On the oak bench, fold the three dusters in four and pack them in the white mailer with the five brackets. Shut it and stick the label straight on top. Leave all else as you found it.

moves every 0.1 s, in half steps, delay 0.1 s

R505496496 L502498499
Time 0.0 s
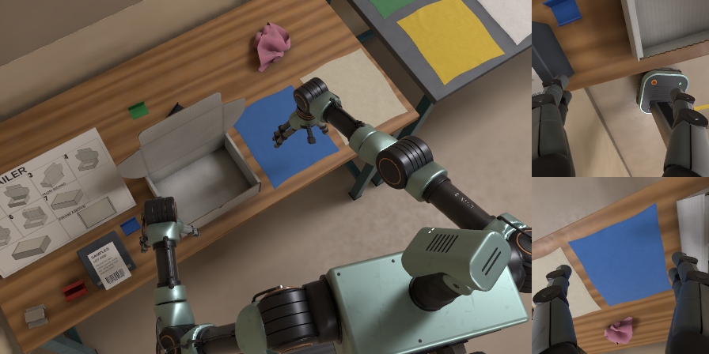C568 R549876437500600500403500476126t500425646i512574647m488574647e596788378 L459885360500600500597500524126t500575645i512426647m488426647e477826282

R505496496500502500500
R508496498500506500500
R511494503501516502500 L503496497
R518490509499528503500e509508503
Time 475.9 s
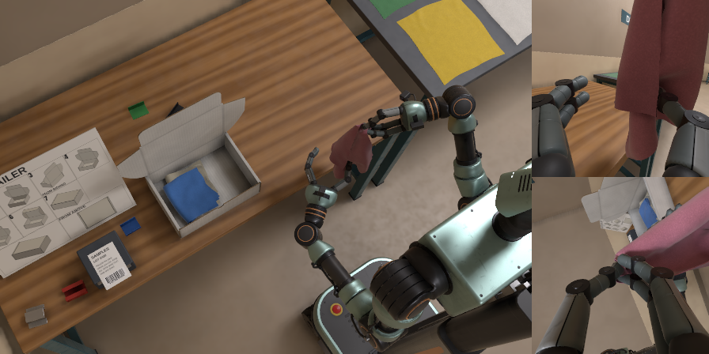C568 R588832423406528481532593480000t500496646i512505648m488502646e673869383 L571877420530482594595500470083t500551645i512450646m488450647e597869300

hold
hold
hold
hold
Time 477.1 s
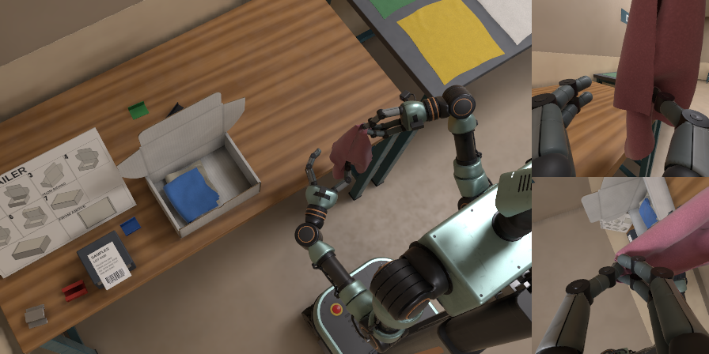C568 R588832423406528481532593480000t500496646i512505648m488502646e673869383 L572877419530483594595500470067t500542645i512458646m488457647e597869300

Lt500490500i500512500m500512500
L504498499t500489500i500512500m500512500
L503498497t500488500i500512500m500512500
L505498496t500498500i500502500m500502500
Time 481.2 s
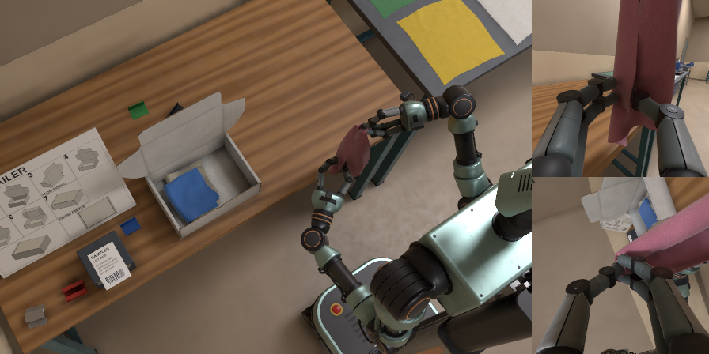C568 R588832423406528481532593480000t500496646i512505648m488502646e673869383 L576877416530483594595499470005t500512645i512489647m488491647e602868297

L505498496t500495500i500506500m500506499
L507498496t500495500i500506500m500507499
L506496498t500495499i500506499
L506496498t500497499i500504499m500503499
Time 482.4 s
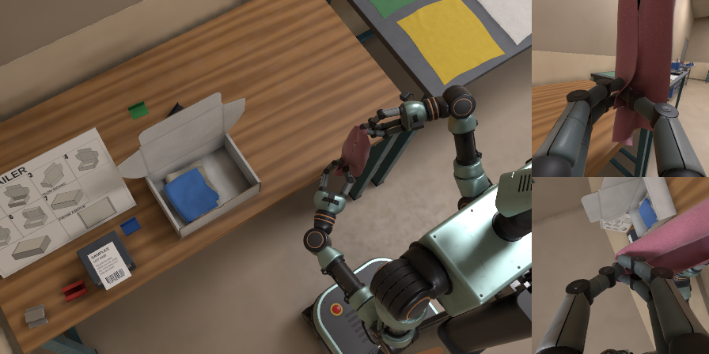C568 R588832423406528481532593480000t500496646i512505648m488502646e673869383 L578877415530483594595500470000t500507646i512497646m488495648e603868296

hold
hold
hold
hold
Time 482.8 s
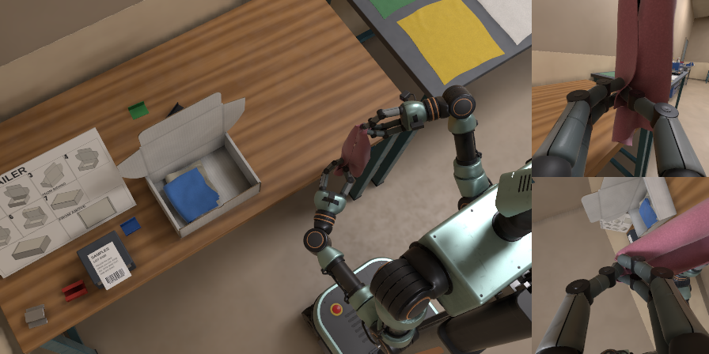C568 R588832423406528481532593480000t500496646i512505648m488502646e673869383 L578877415530483594595500470000t500507646i512497646m488495648e603868296

hold
hold
hold
R502498499502500499500 L501498497501500502500
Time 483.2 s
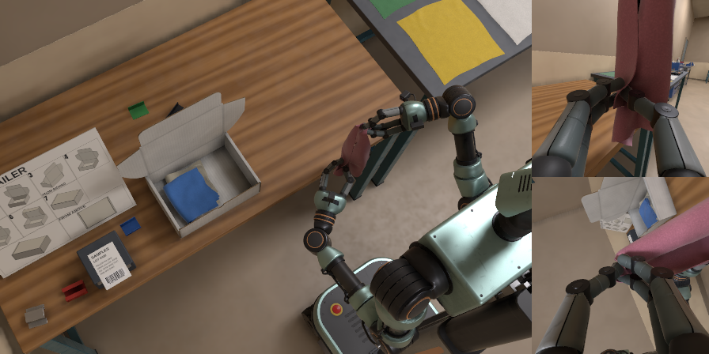C568 R588832423406528481532593480000t500496646i512505648m488502646e673869383 L578877415530483594595500470000t500507646i512497646m488495648e603868296

R504498499506500500500 L499496498501500504500
R504498501515498501500 L499492496501500508500
R507500502522496503500 L496488495499500511500
R507500502528494503500 L496486493498498513500
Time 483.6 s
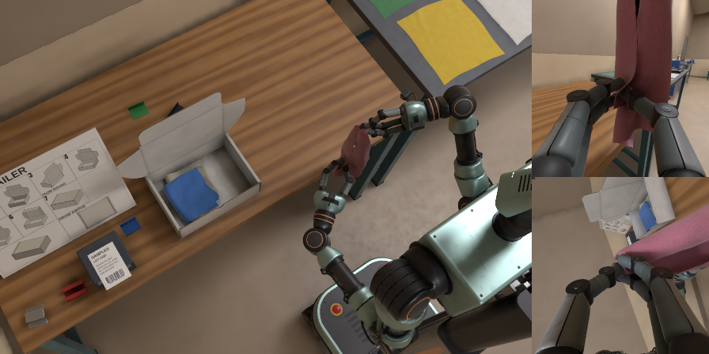C568 R588832423406529482531594488000t500496646i512505648m488502646e673869383 L577876415530484594595504470000t500507646i512497646m488495648e603868296

R507500502531494505500 L496484495499498515500
R508500504533494504500 L494482496501498515500
R509500503533494504500 L494484496499498515500
R509502503533492504500 L494484496499498515500
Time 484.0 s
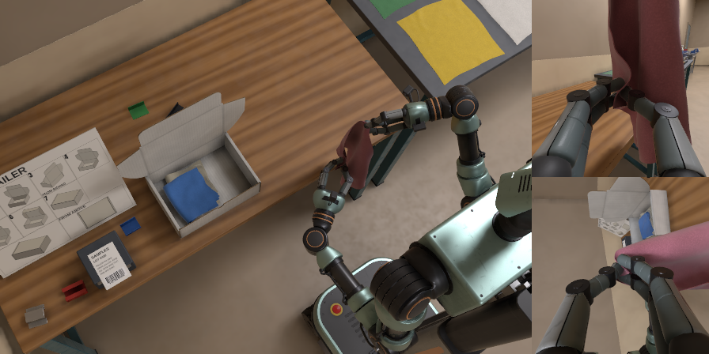C568 R590833424406530485529595510000t500496646i512504648m488503646e675869383 L576873414531488594595513471000t500507646i512498646m488495648e602868294

R509502503533492504500 L494484496499498517500
R508502504533494506500 L494484496499498517500
R508500504533494506500 L494484494499500515500
R508502504533494504500 L494484494499500515500
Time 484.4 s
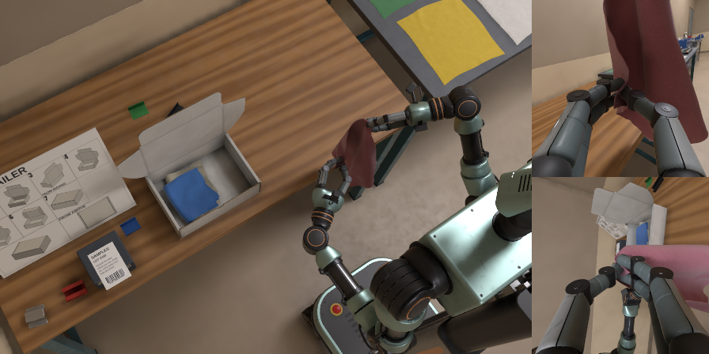C568 R591834426406530487525591534000t500496646i512504648m488504646e678869384 L575871414531493595593524472000t500507646i512498646m488495648e601867293

R508502504533494504500 L494484496499498515500
R508502504533494504500 L496482495501498515500
R509502503533494504500 L496484495499498517500
R509502503533494504500 L496484495499498517500
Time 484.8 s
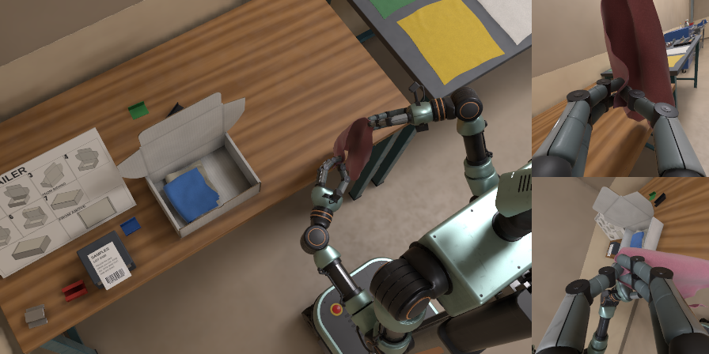C568 R593834427405531490520580556000t500496646i512504648m488504647e681870384 L573867413530496595590534473000t500507646i512498646m488495648e600867291

R509502503533492504500 L494484494499498515500
R508502504535492503500 L494484494499498515500
R508502504532494502500 L494484496499498515500
R508502504534494501500 L494484496499498515500
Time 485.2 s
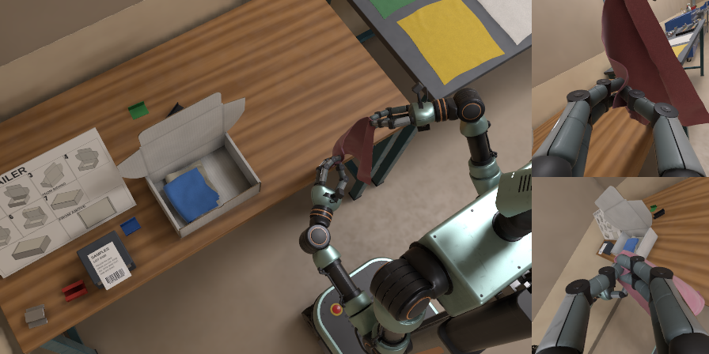C568 R594835428405531493515564575000t500496646i512504648m488505647e686870385 L572865412529501596586544473000t500507646i512498646m488495648e598867290

R509504503534494501500 L494484496499498515500
R509504503534494501500 L494484496499498517500
R508504504532496502500 L494482496501500516500
R508504504532496502500 L494482496499500515500
